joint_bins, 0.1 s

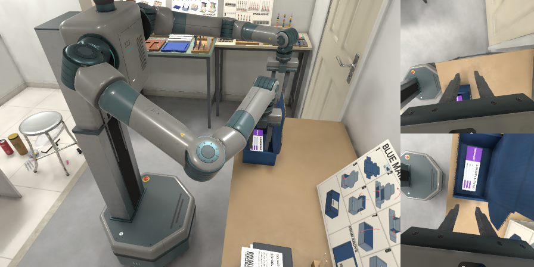R joints 63 22 -68 97 -115 100 -23, 606 -73 911, 2 3 -100, 100 0 2, 50. L joints 72 37 -70 84 -107 98 -47, 685 277 956, 0 4 -100, 100 0 0, 44. Torso joints 772. Base. Camera 540 -838 1590, -16 75 -64, 98 18 -4

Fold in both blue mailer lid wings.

130 132 129 123 131 127 120 91 128 125 127 128 127 128 131 87 128 128 128 128
